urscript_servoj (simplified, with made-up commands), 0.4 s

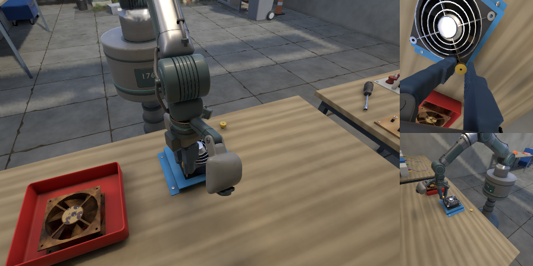R joints 4 59 69 0 51 74, 719 -42 80, 0 1 -100, 98 21 0, 22. Torso joints 254. Camera 1027 -148 503, -67 30 -68, 40 92 1
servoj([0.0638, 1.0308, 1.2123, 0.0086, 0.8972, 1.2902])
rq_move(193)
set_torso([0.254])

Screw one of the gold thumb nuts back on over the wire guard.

servoj([0.0741, 1.0259, 1.2219, -0.0014, 0.8955, 2.2050])
rq_move(255)
